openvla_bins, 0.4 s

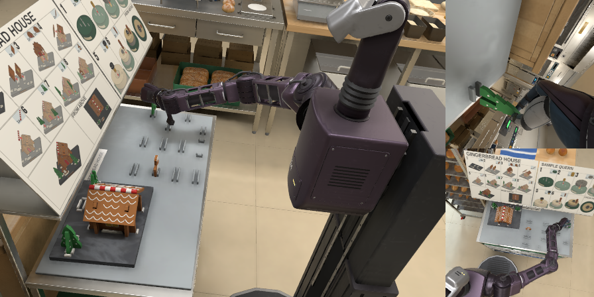R -259 -203 1380, 1 -30 95, -99 -12 -3, 0, tips 13 31 104, 14 47 105, 5 37 53, -8 35 48, -18 34 44. Base. Camera 855, 11 -77 -63

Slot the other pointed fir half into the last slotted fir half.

131 127 84 141 117 122 0 128 128 128 128 128 128 128 129 127 127 129 127 128 129 127 128 128 128
